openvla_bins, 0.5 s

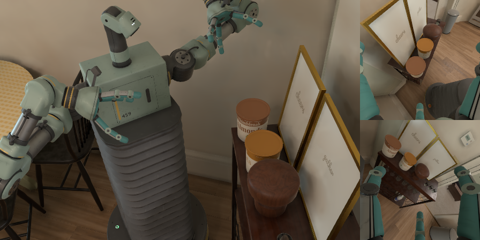R -143 -25 1090, 94 22 25, 13 46 -88, 142, tips 0 -82 147, 71 41 147, -71 41 147. L 179 -267 1319, 39 91 -14, -68 18 -71, 142, tips 0 107 129, 93 -54 131, -93 -54 131. Camera 2049, -8 -74 -67

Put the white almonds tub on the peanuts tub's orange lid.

159 148 125 167 131 134 255 128 128 128 128 128 128 128 128 128 153 149 142 135 105 148 255 128 120 132 120 133 133 136 133 133
